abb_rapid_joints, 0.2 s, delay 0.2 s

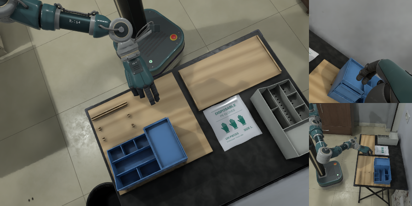R joints 68 87 -94 124 10 -58 95, 489 -392 190, 30 -15 -94, 85 -40 34, 48, tips 15 15 125, 24 79 126, 6 79 126, -10 40 66, -22 40 59. Torso joints 714. Base. Camera 750 -540 1004, -27 15 -95, 74 67 -10
MoveAbsJ [67.9,87.5,-94.3,123.9,10.3,-58.4,95.3], vmax, fine, tool0;
g_MoveTo 48.5;
Set_thumb [15.0,15.4,124.7];
Set_index [23.7,78.8,125.7];
Set_middle [6.4,78.9,125.6];
Set_ring [-9.9,40.0,66.0];
Set_little [-21.8,39.5,59.0];
Set_torso [714.3];
Set_base [0.0,0.0,0.0];

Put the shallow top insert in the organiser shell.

MoveAbsJ [66.1,89.8,-94.3,136.2,5.4,-68.4,99.6], vmax, fine, tool0;
g_MoveTo 96.0;
Set_thumb [15.0,-11.7,123.4];
Set_index [23.6,101.6,125.4];
Set_middle [6.5,105.9,125.3];
Set_ring [-9.9,39.9,66.0];
Set_little [-21.2,39.1,59.4];
